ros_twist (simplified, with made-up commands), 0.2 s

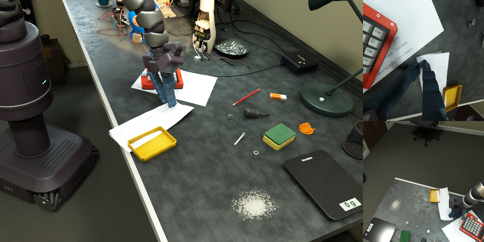R 754 -5 12, 33 -12 -94, 88 -33 35, 11. Camera 1069 -870 713, -23 73 -65, 93 36 8

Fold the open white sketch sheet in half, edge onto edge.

twist: {linear: {x: -0.011, y: 0.005, z: 0.005}, angular: {x: -0.01, y: -0.08, z: 0.00}}
gripper: {position: 0.008}
